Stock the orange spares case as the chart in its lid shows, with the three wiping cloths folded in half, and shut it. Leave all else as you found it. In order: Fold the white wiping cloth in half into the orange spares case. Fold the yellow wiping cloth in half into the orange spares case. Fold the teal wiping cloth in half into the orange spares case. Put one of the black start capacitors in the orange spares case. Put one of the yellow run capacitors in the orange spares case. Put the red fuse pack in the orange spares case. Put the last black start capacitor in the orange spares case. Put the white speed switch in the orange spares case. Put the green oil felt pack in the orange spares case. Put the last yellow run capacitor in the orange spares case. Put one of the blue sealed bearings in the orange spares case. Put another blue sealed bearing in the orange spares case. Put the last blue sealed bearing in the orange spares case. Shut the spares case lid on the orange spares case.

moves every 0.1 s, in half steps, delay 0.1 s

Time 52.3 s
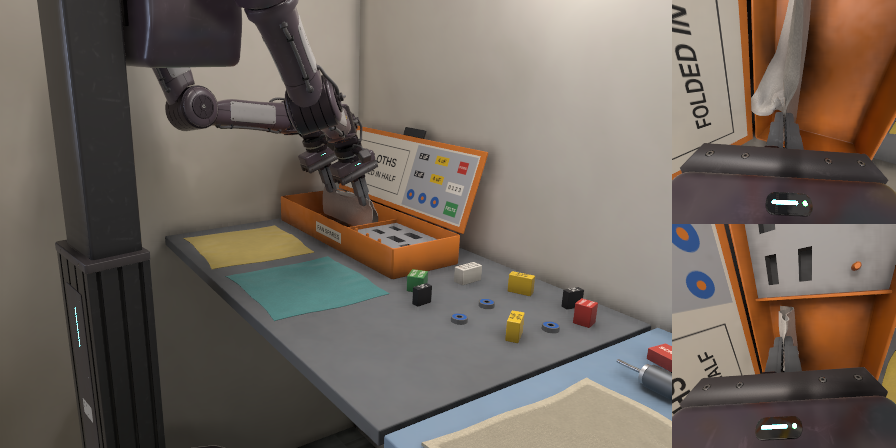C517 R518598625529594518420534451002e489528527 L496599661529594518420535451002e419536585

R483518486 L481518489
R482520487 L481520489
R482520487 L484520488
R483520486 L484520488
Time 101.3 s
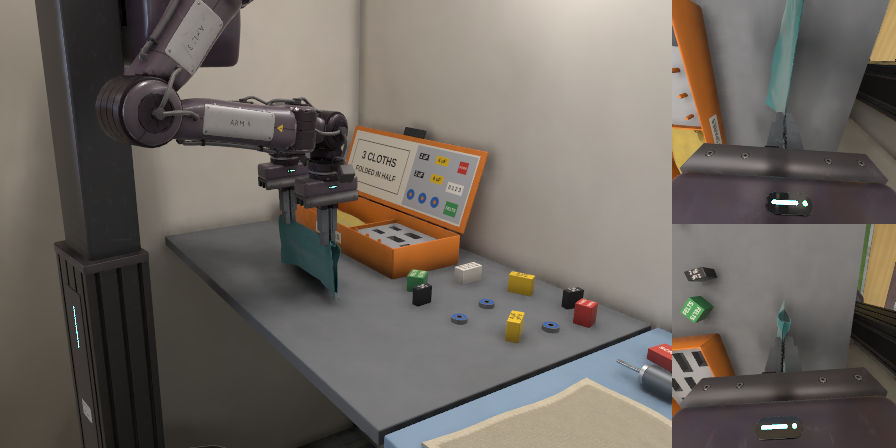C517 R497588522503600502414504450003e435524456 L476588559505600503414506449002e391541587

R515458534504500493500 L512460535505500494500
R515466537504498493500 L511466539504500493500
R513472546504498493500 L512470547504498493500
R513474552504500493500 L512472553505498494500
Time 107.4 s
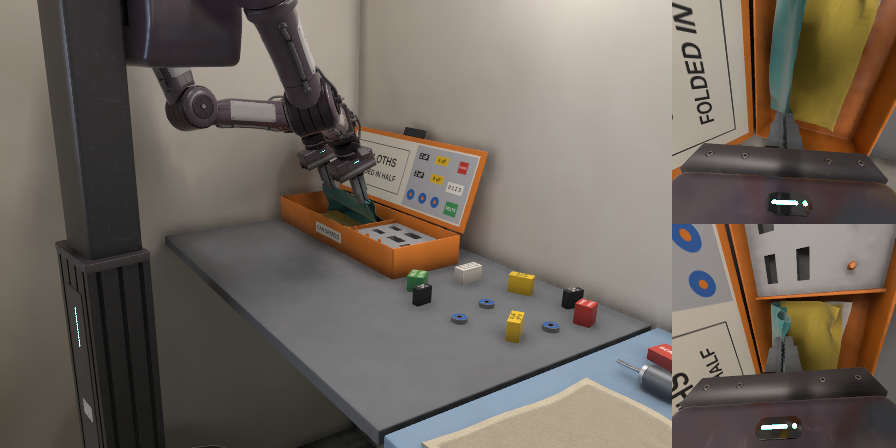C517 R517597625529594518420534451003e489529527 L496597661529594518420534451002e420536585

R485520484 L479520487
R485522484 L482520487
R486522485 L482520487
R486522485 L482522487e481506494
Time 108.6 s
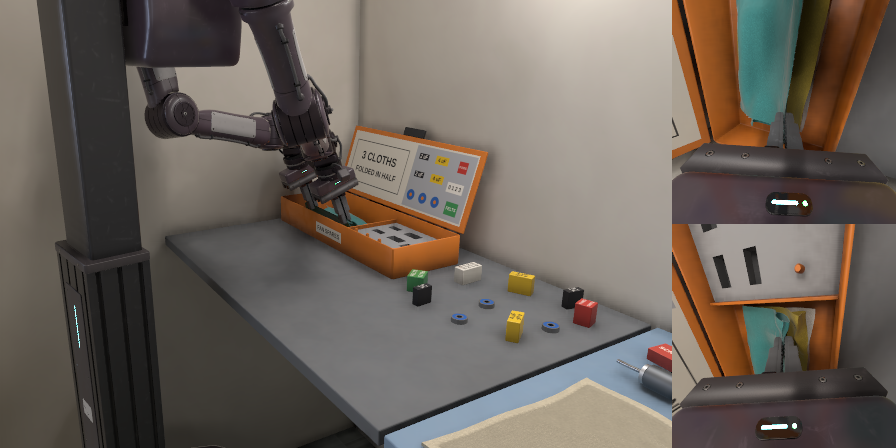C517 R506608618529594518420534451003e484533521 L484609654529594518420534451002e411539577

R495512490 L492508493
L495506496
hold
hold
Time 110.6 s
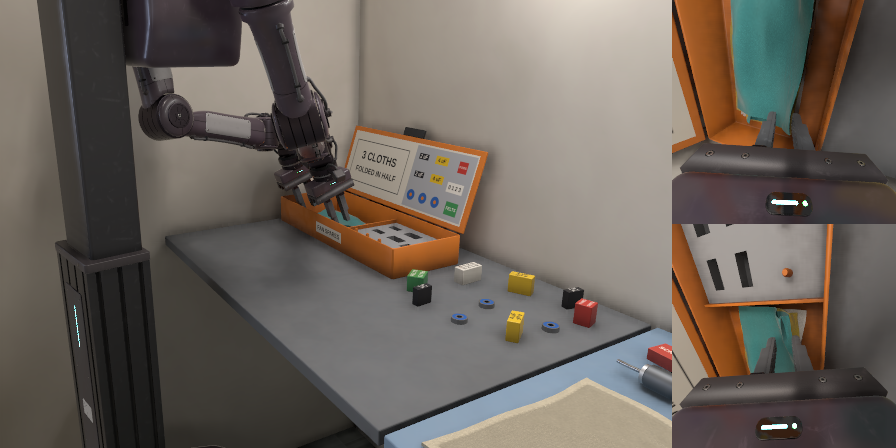C517 R503607616530594517420534451022e484534519 L481608652530594518420535451022e408540574

R487478491 L487476491
R489476491 L488476492
R491476492499500502500 L488478492500500503500
R490476494499500504500 L491476492499500504500
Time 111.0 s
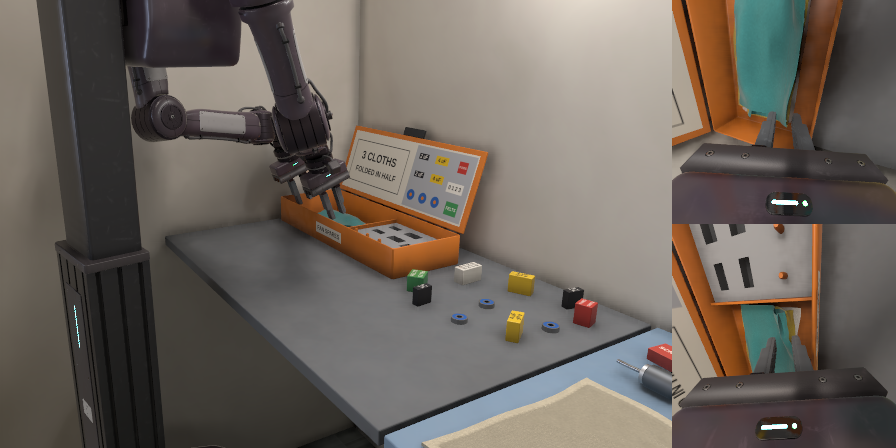C517 R501602614530594517420534451022e485535516 L478602651529594518420535451022e406540571

R490478494 L491476492
R492480493499500502500 L490478494499500502500
R492482493499500502500 L492480493499500502500
R494484495499500502500 L497484495499500502500
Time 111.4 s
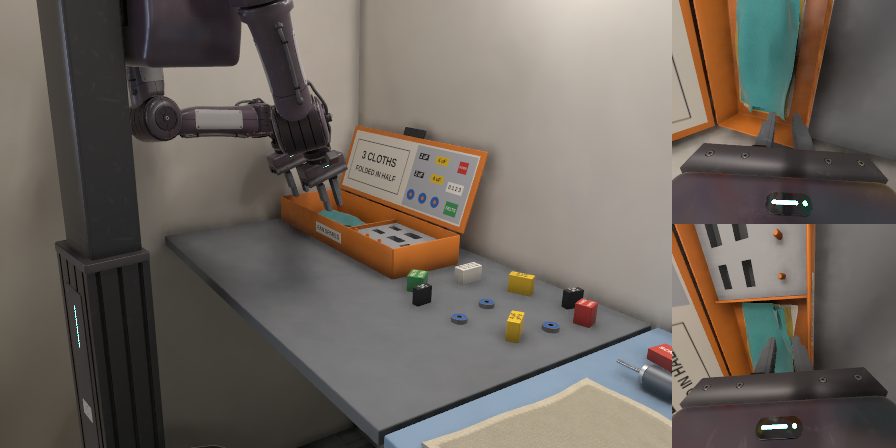C517 R499597613527595516419532451022e485536514 L476597649527595518419532451022e403540570

R497490497 L498490496
R498496499 L498496499
L498500499
hold
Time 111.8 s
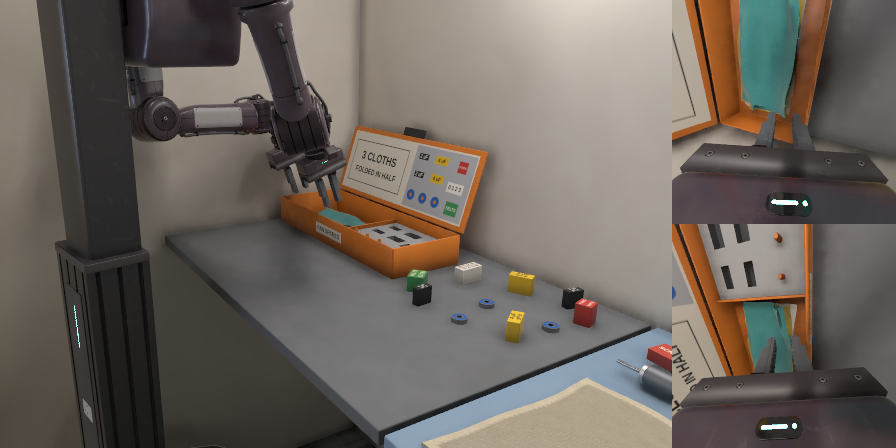C517 R498595613527595516419531450022e484536513 L476594649527595517419532451022e403541571

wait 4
R503500497 L498500496
hold
hold
R500502497
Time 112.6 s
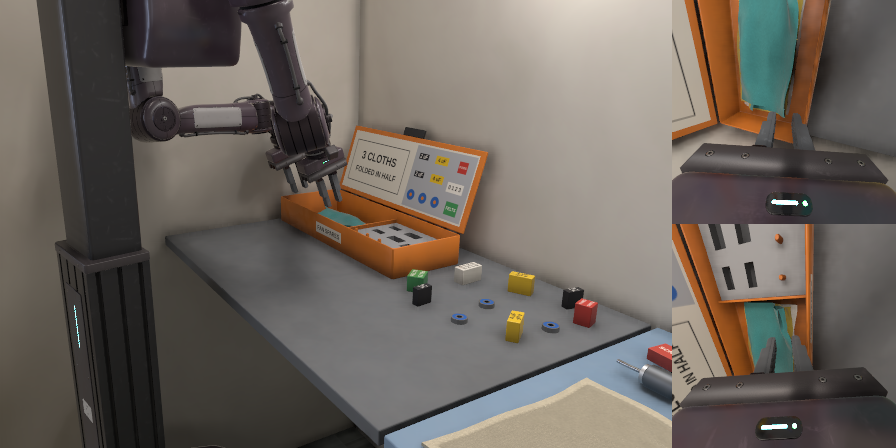C517 R499595612527595516419531450022e485536513 L476594649527595517419532451022e402541570

L501502498
B502499499
B510496493
B522491485
R506504500 B531487479
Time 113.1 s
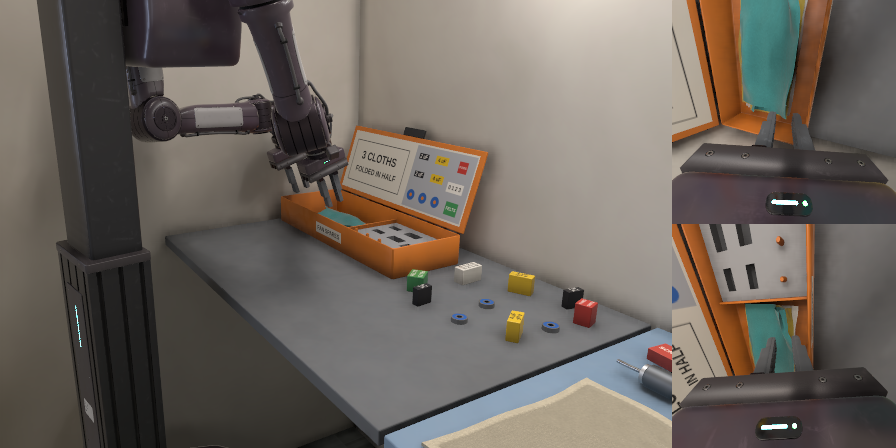C517 R500594612527595516419532451022e486536513 L478594649527595517419532451022e405541571

B534485477
B530487480
B520491487
B507496495
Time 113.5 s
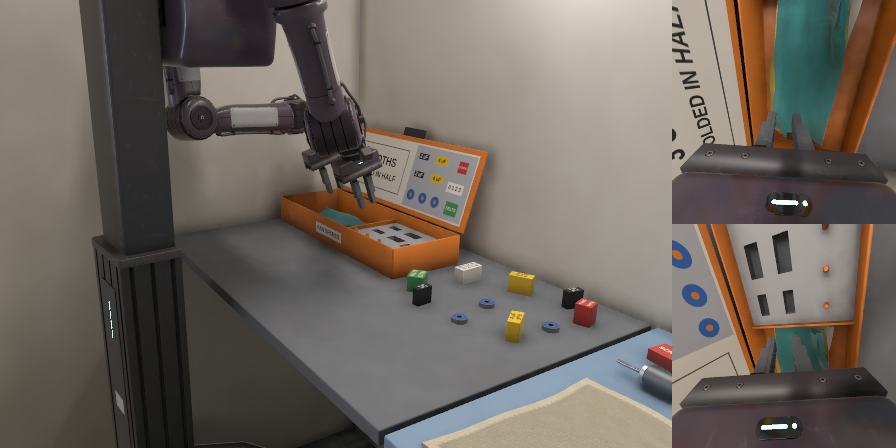C517 R523595611527595514415531457022e500536513 L503595649527595515415531457022e422541577

hold
hold
R499502502500500500500 L499502502500500500500
hold
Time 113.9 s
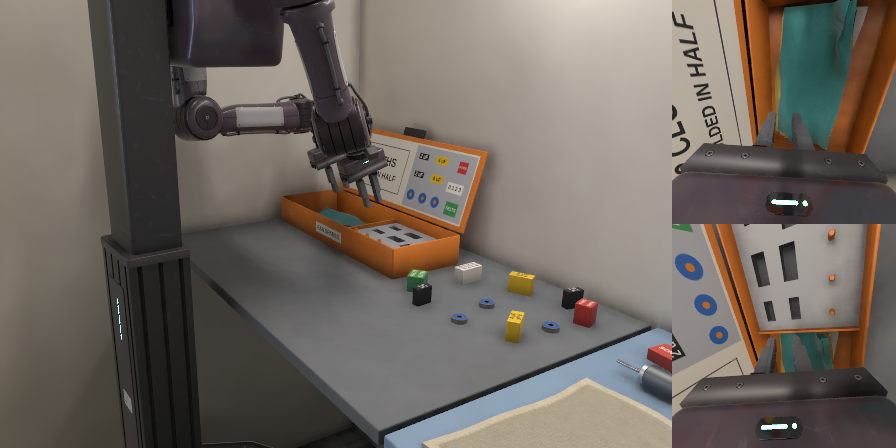C517 R523594610528595514415532457022e502536512 L503594648528595515415532457022e424541576

hold
hold
hold
hold
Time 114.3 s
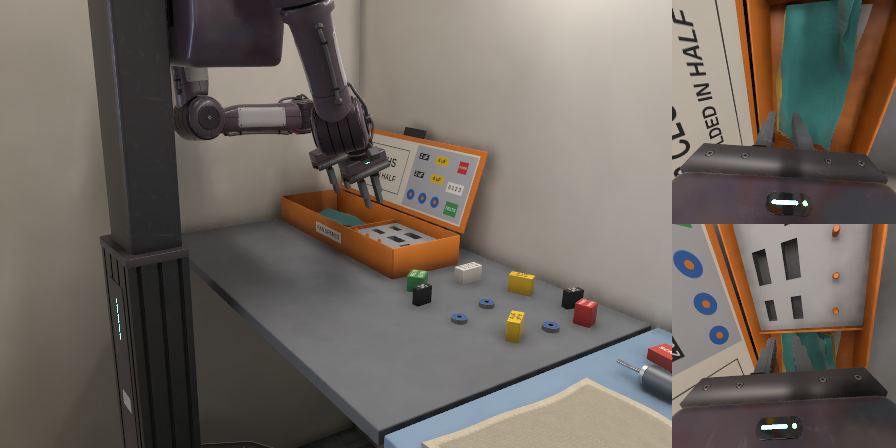C517 R524595611528595514415531457022e502536513 L505595649528595515415531457022e424541577

hold
hold
Re503506503 L503500500e502506507
R501500498e504516501 Le501518508
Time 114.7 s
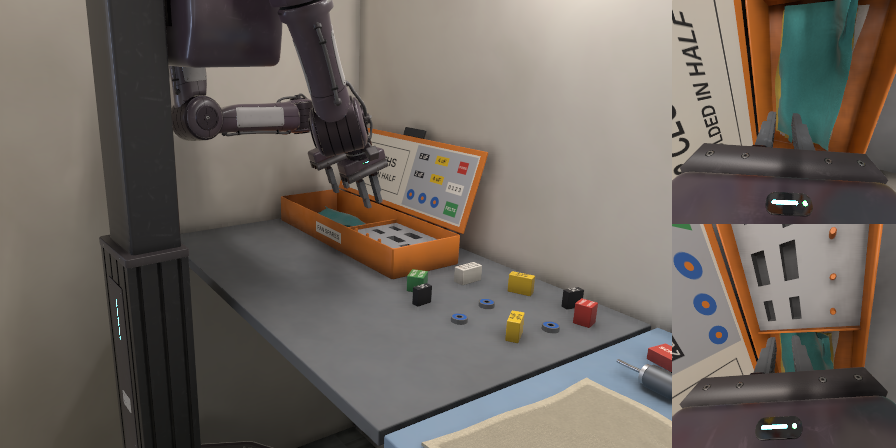C517 R524595610528595514415531457022e502536513 L504594648528595515415531457022e424541577

Re504524501 Le496526510
Re503528503 Le495532512
R498500499e503530503 L497500497e498532511
Re505528504 L498502499e501530511
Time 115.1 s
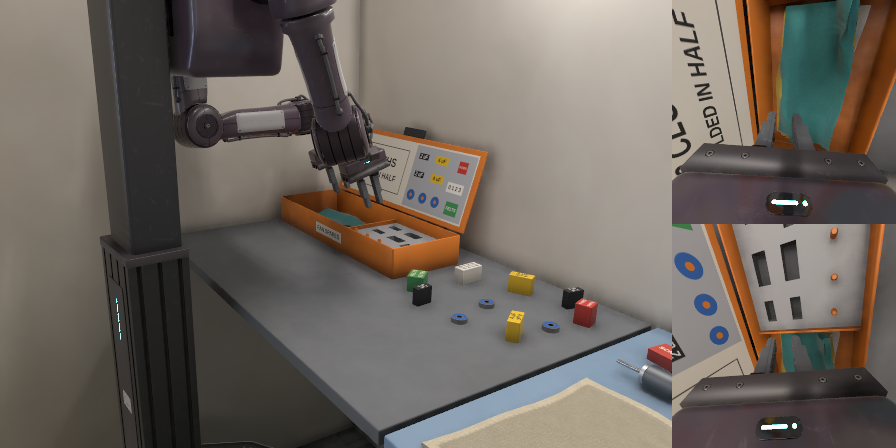C517 R524594610528595514415531457022e502541512 L504594649528595515415531457022e424546578

R500502500e505520504 Le501524511
Re502510504
hold
hold
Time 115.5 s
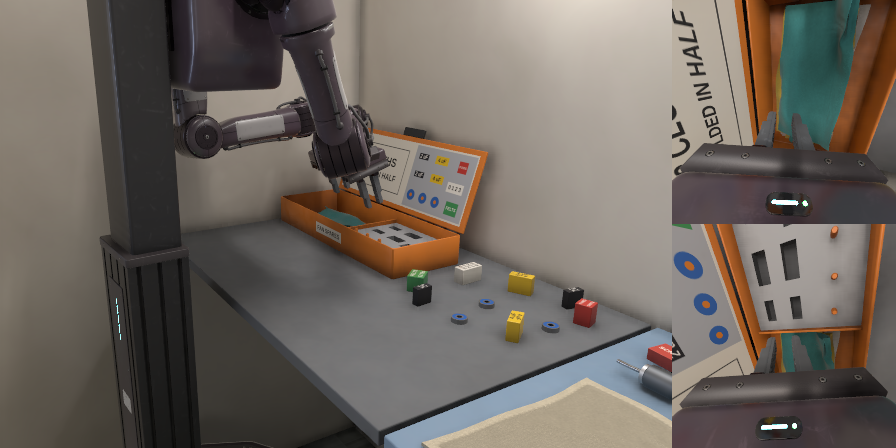C517 R524595610528595514415531457022e503546512 L504594649528595515415531457022e423551579

hold
hold
hold
L491502508504500501495
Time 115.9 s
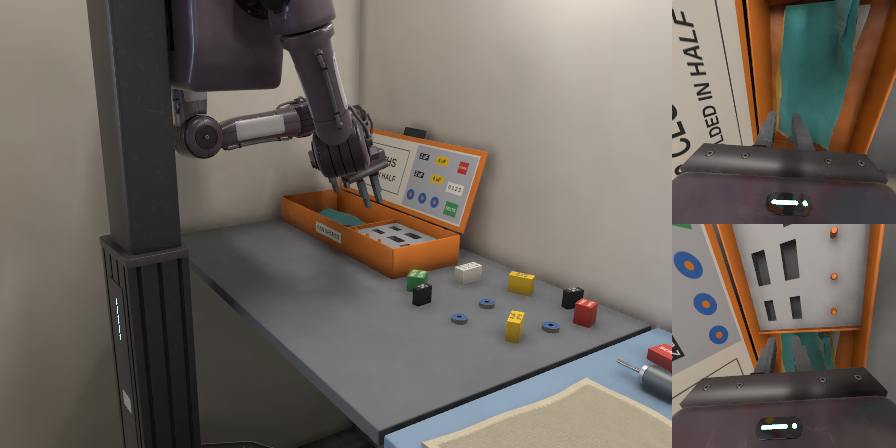C517 R524595610528595514415531457022e503546512 L504594649528595515415531457022e423551579

L481502518506498502500
L472502529509496505500
L468504536512496505500
L467506538512496505495
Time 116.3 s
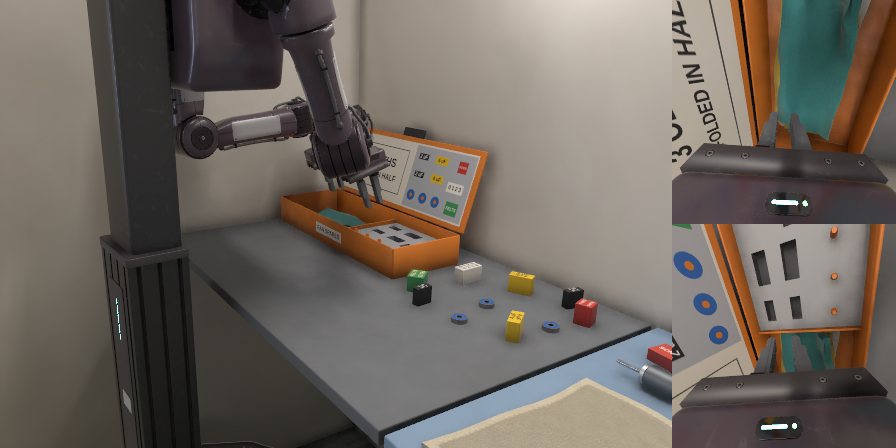C517 R524595610528595514415531457022e503546512 L500594654525595520415531457017e420551581

L468506536513496506500
L471510533514496505496
L470516532514496505500
L472524529516496506497
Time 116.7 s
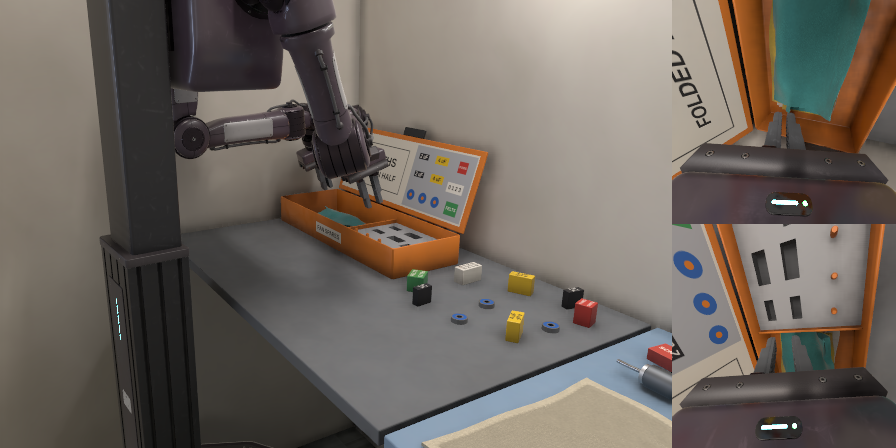C517 R524595611528595514415531457022e503546512 L493596662521593530415532458006e415551585

L475530526516496506500
L480534517
L488532508
L496526502
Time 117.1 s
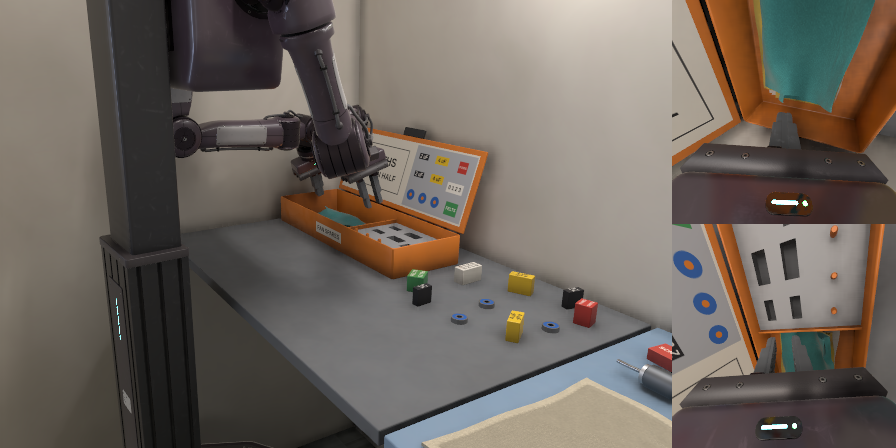C517 R524595611528595514415531457022e503546512 L488603667517591538415533459000e410551589

L498520499
L498510499
hold
hold
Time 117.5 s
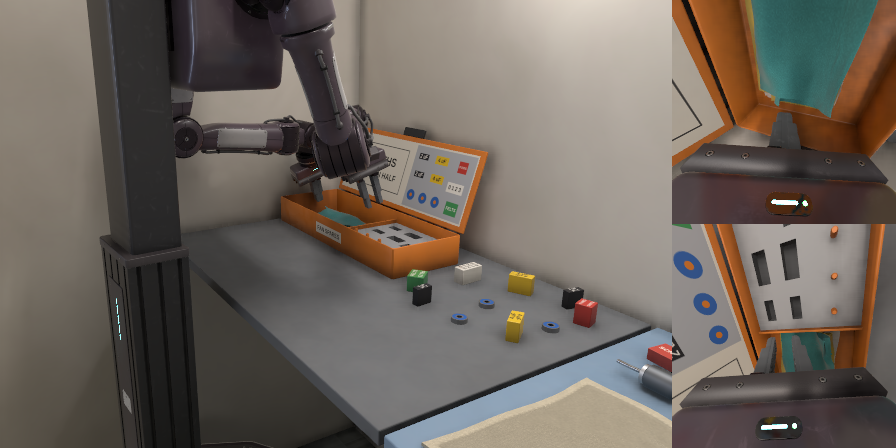C517 R524595610528595514415531457022e503546512 L488606668517591538415533459000e410551588

hold
R506498478499498502534
R511496457499498504500
R514494435498498506500
R517494422496496507500
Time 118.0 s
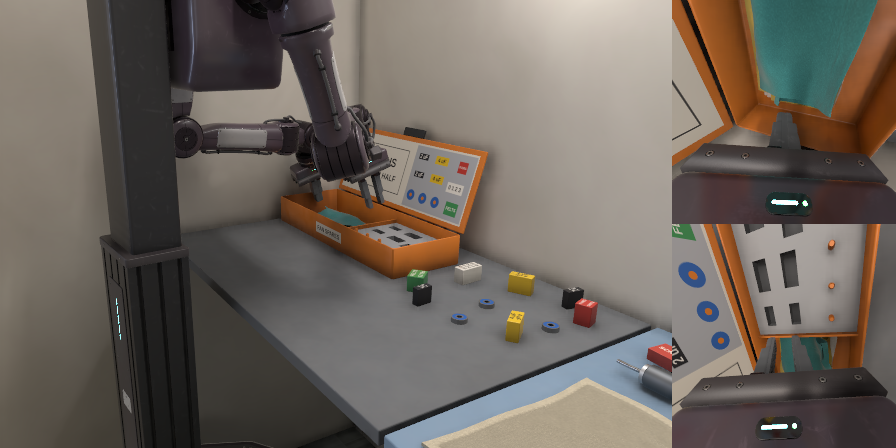C517 R525594606526596513415529456022e502547508 L488606668517591538415533459000e410551588

R520494416496494507500
R517496417496496507500
R517498417495496506500
R519498418495496506500
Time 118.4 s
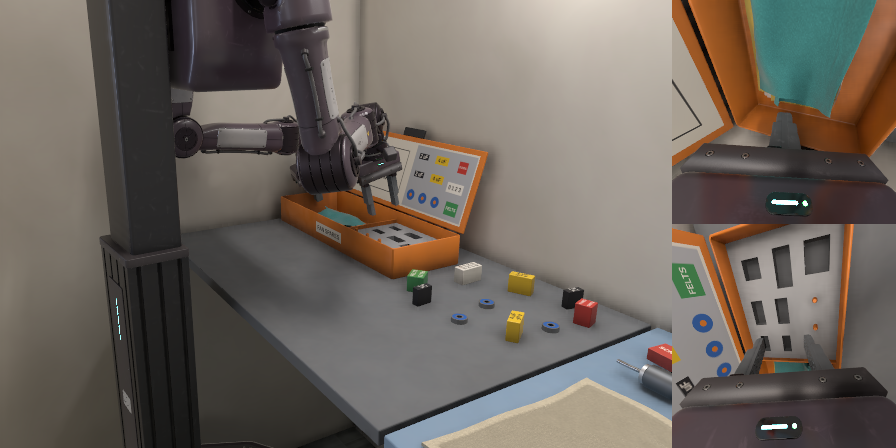C517 R529592589520597512415523453056e496550494 L488606668517591538415533459000e410551588

R519500418496496507500
R516502418495496509500
R514502417495496506500
R514502417496496505500
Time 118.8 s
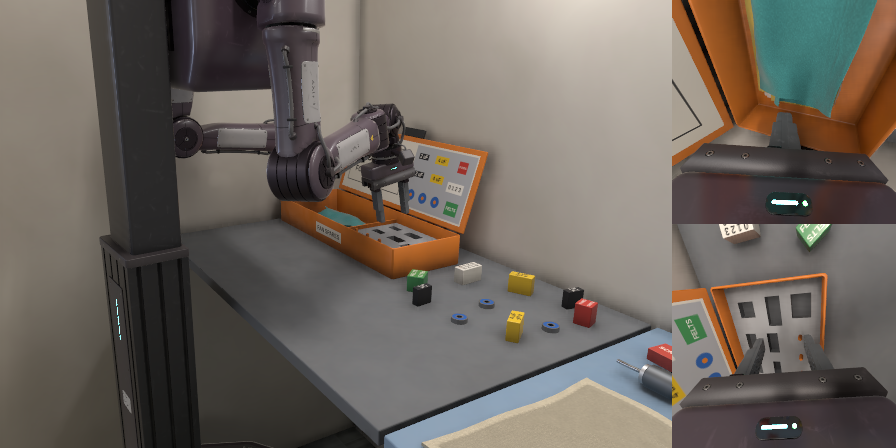C517 R533592570514599509416517449056e485551485 L488606668517591538415533459000e410551588

R514504414495494506500
R514504414495494506500
R514506414496496505500
R514508414496496505500
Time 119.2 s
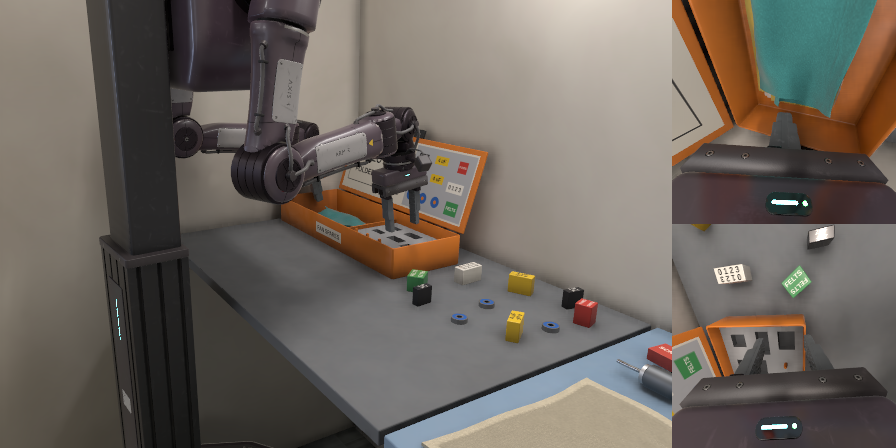C517 R536592551509599506417511445056e472549480 L488606668517591538415533459000e411551588

R513508416495496506500
R513510418495496506500
R513512424496496505500
R512516431496496505500
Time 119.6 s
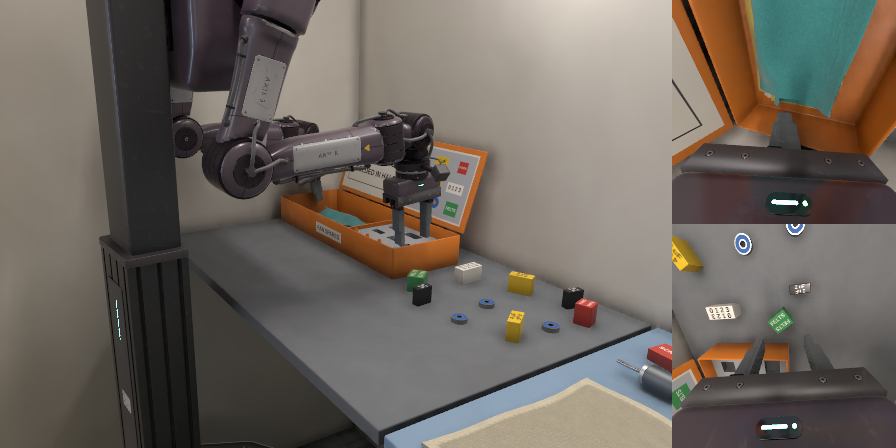C517 R539593533504600504419506442056e461547482 L488606668517591538415533459000e411551588

R512530441496496505500
R510542453496496505500
R508538467
R506528478497498500500
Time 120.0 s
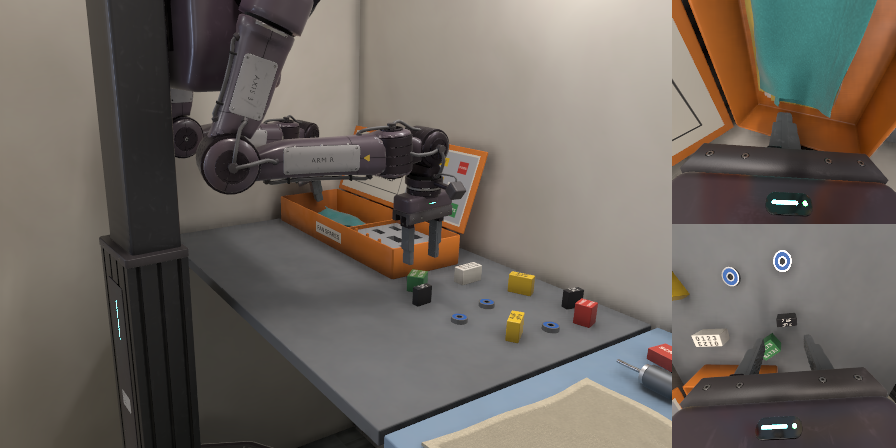C517 R542599519500600501420501439056e458547486 L488606668517591538415533459000e411551588

R502516489
hold
R498502499
hold
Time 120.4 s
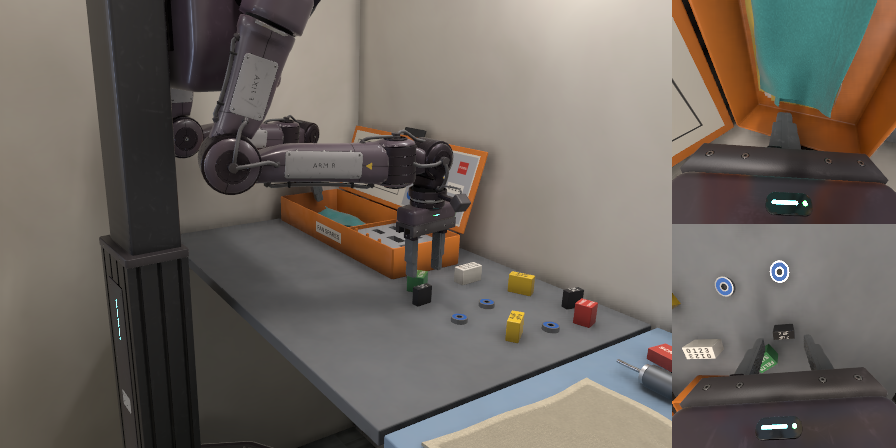C517 R543603517500600500421500439056e458547486 L488606668517591538415533459000e411551588

hold
L498506499500498503500
R498502499 L497510500498498506500
L497512500496498505500
L498512499496498505500
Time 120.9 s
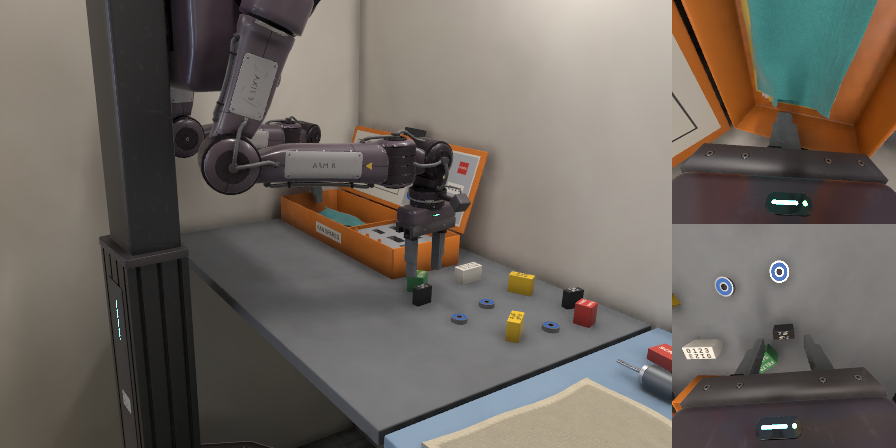C517 R543603517500600500421500439056e458547485 L487607668514592537415530458000e411551589

L497514497498498506500
L498514499498498506500
L498514499496498507500
L498512499496498507500
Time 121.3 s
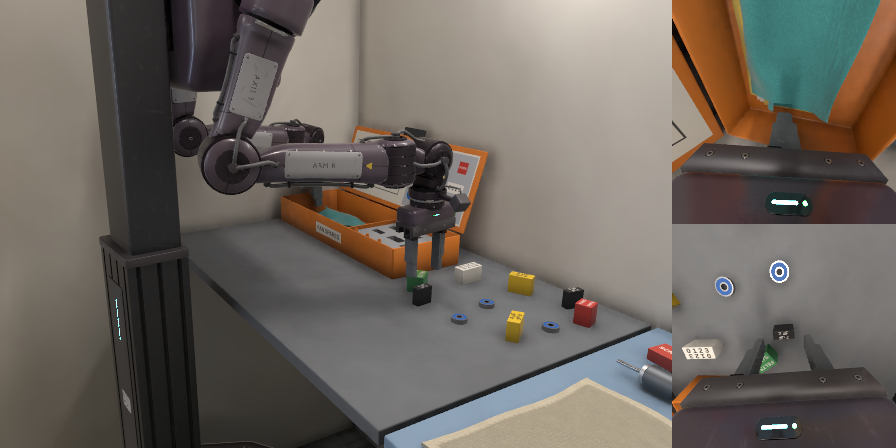C517 R543603517500600500421500439056e458547485 L487610667509593535414525455000e412551592

L496512499496498505500
L498510499497498503500
L500512500497498503500
L502512501
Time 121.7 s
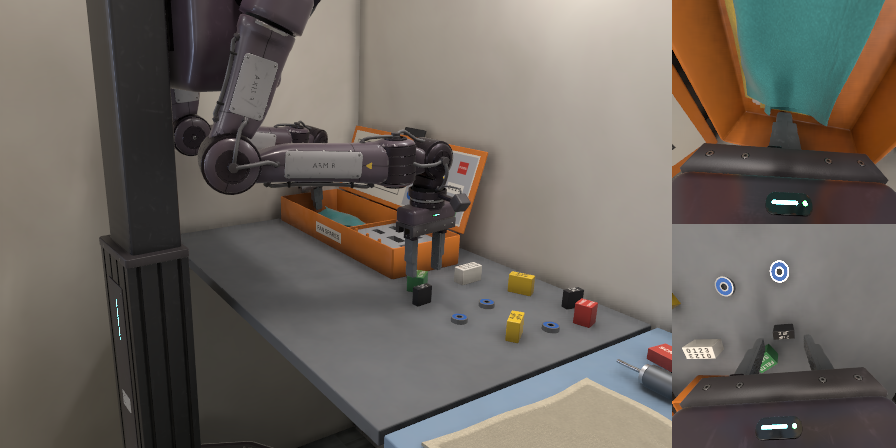C517 R543603517500600500421500439056e458547485 L487612667505594533414521454000e414550594

L504510501
L506508502
L507508504
L507506504
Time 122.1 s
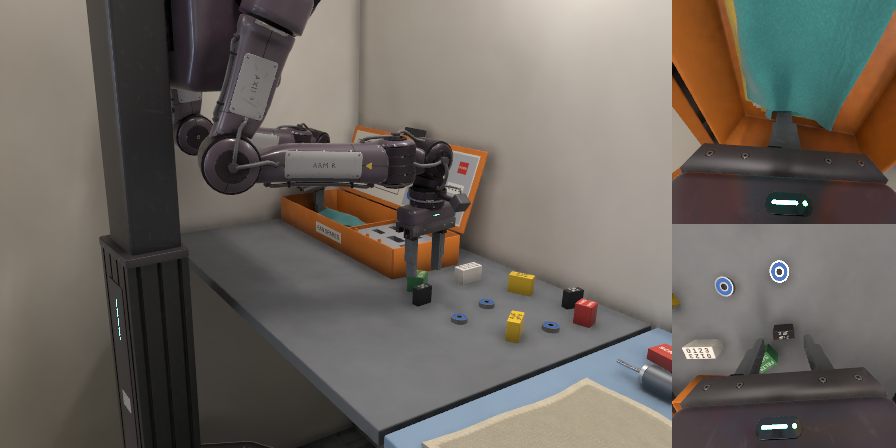C517 R543603517500600500421500439056e458547485 L488614668504594532414520453000e416550595

L509504505
L508504507
L508502507
L509502505
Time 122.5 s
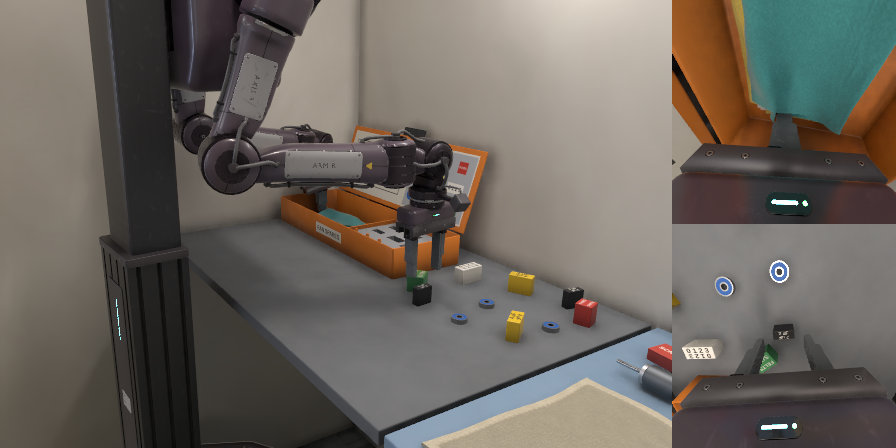C517 R543603517500600500421500439056e458547485 L490615670504594532414520453000e419550596

L509502505
L509502505
L509500505
L507502504
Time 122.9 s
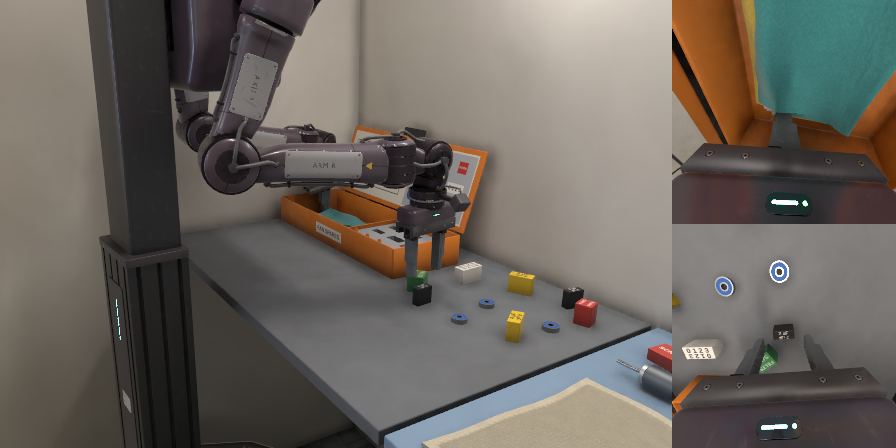C517 R543603517500600500421500439056e458547485 L492615671505594532414520453000e421550597

L509502505
L509502505
L509502505
L509502505
